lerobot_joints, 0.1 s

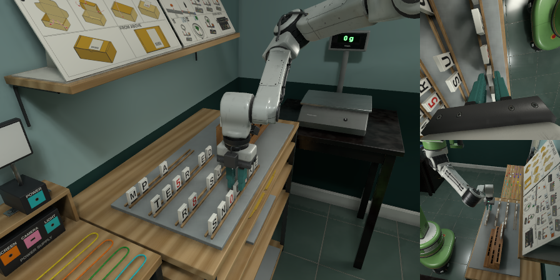R joints 49 77 -130 127 53 -68 7, 680 49 57, 0 0 -100, -99 12 0, 21. Torso joints 550. Base. Camera 511 656 520, 33 -83 -46, -94 -35 -4
{"j1.pos": 48.6, "j2.pos": 77.0, "j3.pos": -130.4, "j4.pos": 126.8, "j5.pos": 52.9, "j6.pos": -68.3, "j7.pos": 7.5, "grip.pos": 22, "t1.pos": 550.1, "forward.pos": 0.0, "left.pos": 0.0, "turn_left.pos": 0.0}

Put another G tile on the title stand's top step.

{"j1.pos": 48.6, "j2.pos": 76.8, "j3.pos": -130.5, "j4.pos": 126.6, "j5.pos": 52.7, "j6.pos": -68.2, "j7.pos": 7.4, "grip.pos": 22, "t1.pos": 550.1, "forward.pos": 0.0, "left.pos": 0.0, "turn_left.pos": 0.0}
